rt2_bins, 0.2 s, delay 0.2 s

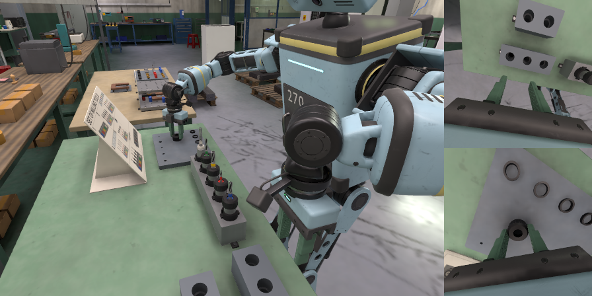R 442 -442 884, 0 0 -100, -66 75 0, 41. L 378 401 1058, 0 0 -100, -1 -100 0, 46. Base. Camera 592 655 1413, -28 -83 -48, -95 32 1

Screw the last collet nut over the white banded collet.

0 128 131 140 128 128 132 184 128 128 128 128 128 128 148 128 128 128
